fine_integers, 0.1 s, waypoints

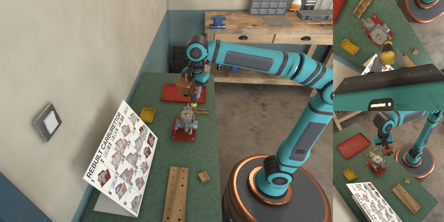R 554 104 290, 0 0 -100, -97 24 0, 31. Camera 338 846 871, 33 -67 -66, -91 -41 -4
55393,10357,28950,-19337,24728,37,3093

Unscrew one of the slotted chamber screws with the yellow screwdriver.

55420,10313,29016,-8432,30233,28,2164
